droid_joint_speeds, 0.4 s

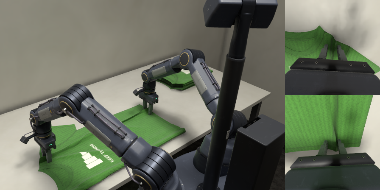R joints 6 60 -6 63 -18 55 -89, 611 -280 15, 1 0 -100, 100 1 1, 32. L joints 9 58 -9 63 -14 55 -95, 600 330 14, 0 0 -100, 100 2 0, 31. Torso joints 514. Base. Camera -462 745 961, 64 -59 -49, -66 -75 4

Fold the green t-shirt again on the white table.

[0.00, -0.02, 0.00, 0.03, 0.00, 0.01, 0.00, 0.81, -0.01, -0.03, -0.02, 0.07, -0.01, -0.03, 0.02, 0.82, 0.000, 0.000, 0.000, 0.000]
